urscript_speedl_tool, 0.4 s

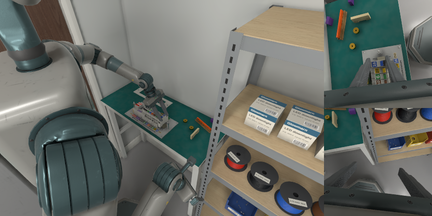R 82 751 367, 35 88 33, 51 12 -85, 128. L -28 789 829, 35 93 -13, -66 14 -74, 44. Base. Camera 883, -3 66 75, 100 5 0

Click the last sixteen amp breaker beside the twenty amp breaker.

speedl(in_tool([0.000, 0.000, 0.000, 0.00, 0.00, 0.00]), a=5) # right
rq_move(0) # right
speedl(in_tool([-0.015, 0.006, 0.031, 0.00, 0.00, 0.00]), a=5) # left
rq_move(193) # left
set_base([0.000, 0.000, 0.000])
